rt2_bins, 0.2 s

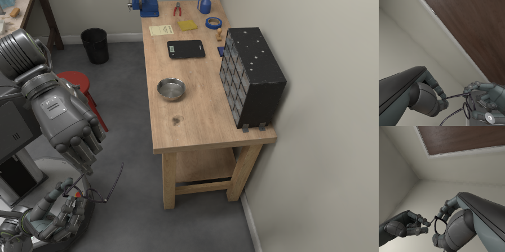R 736 -21 498, 19 75 64, 90 -39 19, 39, tips 18 25 148, 28 82 149, 7 83 149, -12 51 66, -26 50 61. L 752 29 569, 33 5 -94, -92 26 -30, 0, tips 18 -45 148, 20 -65 150, 8 -52 79, -12 -49 70, -26 -48 64. Camera 1079 -109 1094, -33 53 -78, 81 59 6

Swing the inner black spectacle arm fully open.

0 128 128 128 128 128 128 201 128 128 128 128 128 128 128 128 128 128 128 128 128 128 128 127 127 130 130 127 128 255 128 128 128 128 128 128 128 128 128 128 128 128 128 128 128
